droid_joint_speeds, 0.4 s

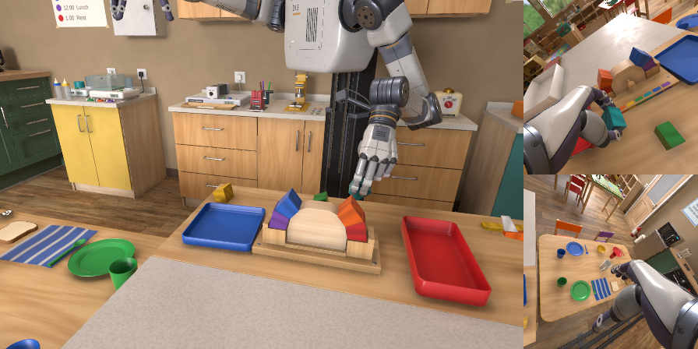R joints 105 15 -83 82 -111 88 -114, 625 7 458, 0 0 -100, 100 0 0, 96, tips 15 -12 123, 21 106 124, 4 106 125, -13 107 122, -28 104 102. L joints -33 11 34 136 18 -73 30, 305 427 103, 10 -12 -99, -74 -67 0, 39, tips 15 -19 124, 24 -73 125, 6 -73 125, -9 -41 56, -22 -42 51. Torso joints 749. Base. Camera 846 866 400, -50 -78 -38, -84 54 0

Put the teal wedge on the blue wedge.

[0.00, 0.00, 0.00, 0.00, 0.00, 0.00, 0.00, 0.00, 0.000, 0.000, 0.000, 0.000, 0.000, 0.000, 0.000, 0.000, 0.000, 0.000, 0.000, 0.000, 0.000, 0.000, 0.000, 1.07, 0.45, -1.12, -0.43, -1.18, -1.14, -0.07, 0.75, 0.000, 0.000, 0.000, 0.000, 0.000, 0.000, 0.000, 0.000, 0.000, -0.002, -0.004, -0.001, 0.000, 0.000, 0.000, 0.000, 0.000, 0.000, 0.000]
